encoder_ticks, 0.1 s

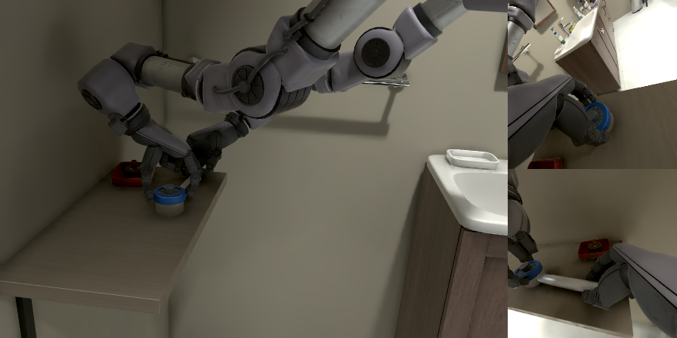R joints 39 -9 37 50 -59 -26, 592 19 20, -30 64 -71, 90 43 0, 18, tips 15 28 124, 22 60 125, 5 62 125, -12 43 56, -28 41 51. L joints 38 -4 54 30 -110 -114, 520 162 43, 0 0 -100, 54 84 0, 60, tips 19 -9 125, 24 -84 125, 5 -84 126, -12 -43 56, -28 -40 51. Torso joints 581. Base. Camera -115 749 415, 56 -75 -35, -79 -61 4
2492,1943,2472,2621,1378,1753,18,15,28,124,22,60,125,5,62,125,-12,43,56,-28,41,51,2483,2007,2658,2392,801,748,60,19,-9,125,24,-84,125,5,-84,126,-12,-43,56,-28,-40,51,581,0,0,2048

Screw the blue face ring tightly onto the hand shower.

2487,1942,2475,2618,1378,1754,25,15,24,124,22,66,125,5,68,125,-12,42,58,-28,40,52,2464,2011,2730,2413,774,812,77,16,0,124,25,-93,125,5,-93,126,-12,-42,61,-28,-39,55,580,0,0,2048
